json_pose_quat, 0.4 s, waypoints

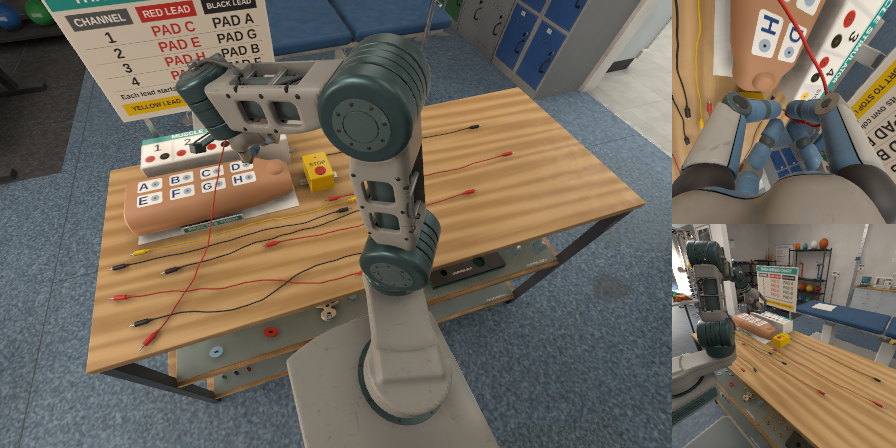R 605 140 1036, 51 -15 -84, 75 -40 53, 17, tips 0 -18 156, 17 0 157, 0 19 157, -14 0 156. Base. Head -18 56. Camera 8 141 1526, 53 -17 -83, -31 -95 0
{"arm": {"position": [0.605, 0.140, 1.036], "rotation": [0.208, 0.816, 0.506, 0.186], "gripper": 0.017, "thumb": [0.000, -0.018, 0.156], "index": [0.017, 0.000, 0.157], "middle": [0.000, 0.019, 0.157], "ring": [-0.014, 0.000, 0.156]}, "base": [0.000, 0.000, 0.000], "head": [-0.316, 0.975]}

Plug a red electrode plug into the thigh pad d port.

{"arm": {"position": [0.634, 0.175, 1.025], "rotation": [0.131, 0.863, 0.409, 0.265], "gripper": 0.012, "thumb": [0.000, -0.017, 0.156], "index": [0.013, 0.000, 0.155], "middle": [0.000, 0.015, 0.156], "ring": [-0.013, 0.000, 0.156]}, "head": [-0.314, 0.974]}
